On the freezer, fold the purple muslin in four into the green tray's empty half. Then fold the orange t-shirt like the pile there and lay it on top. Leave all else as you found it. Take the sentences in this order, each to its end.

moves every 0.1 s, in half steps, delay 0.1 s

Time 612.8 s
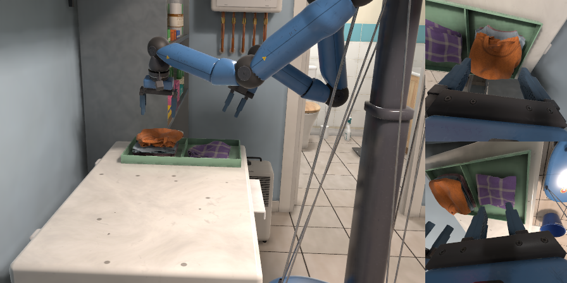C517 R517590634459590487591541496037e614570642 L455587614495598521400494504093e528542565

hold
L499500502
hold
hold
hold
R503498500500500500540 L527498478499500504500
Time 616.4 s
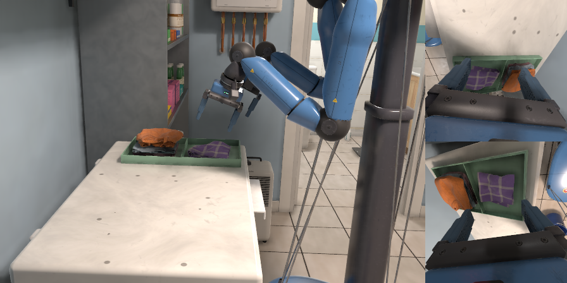C517 R521586634455588488589545496094e619569642 L502585576467593518406466504093e583572537

hold
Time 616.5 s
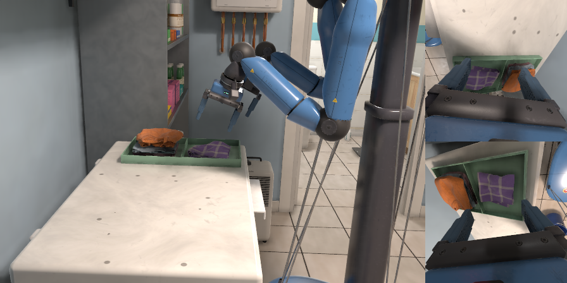C517 R521586634455588488589545496094e619569642 L502585576467593518406466504093e583572537

done
